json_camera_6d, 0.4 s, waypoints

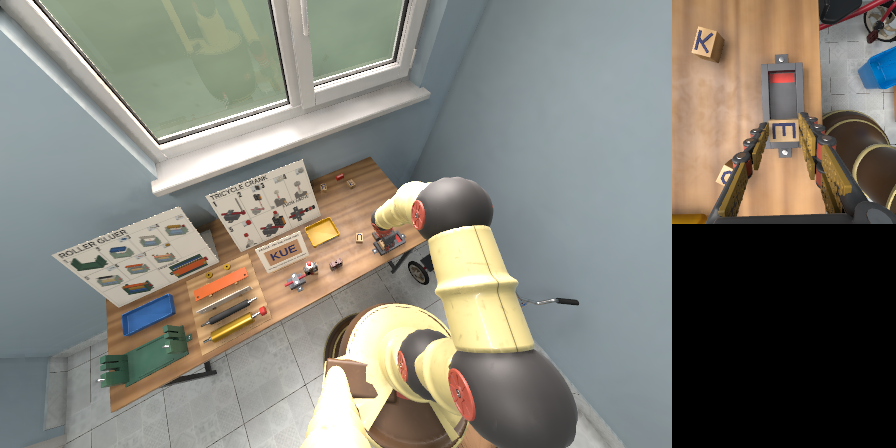R 223 81 1015, 22 36 91, 48 77 -42, 43. Base. Camera 989, 0 -48 -88
{"arm": {"position": [0.223, 0.081, 1.015], "rotation": [0.849, -0.528, -0.004, 0.478, 0.772, -0.420], "gripper": 0.043}, "base": [0.000, 0.000, 0.000]}

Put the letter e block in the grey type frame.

{"arm": {"position": [0.218, 0.087, 1.020], "rotation": [0.844, -0.537, -0.007, 0.485, 0.767, -0.420], "gripper": 0.033}, "base": [0.000, 0.001, -0.001]}
